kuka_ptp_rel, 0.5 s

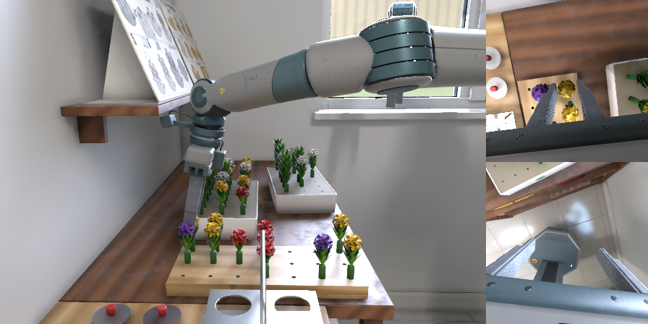R joints 107 28 -82 128 -69 93 -78, 412 -77 301, 0 0 -100, 0 -100 0, 128. L joints 95 61 -108 69 90 -68 36, 687 623 97, 18 10 -98, 46 -89 0, 41. Torso joints 656. Base. Camera 201 1231 401, 49 -84 -23, -86 -50 -1

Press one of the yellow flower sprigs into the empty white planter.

L: PTP_REL {A1 -0.03, A2 -0.13, A3 0.05, A4 -0.21, A5 0.13, A6 -0.12, A7 -0.10}
L: GRIP(22.9)
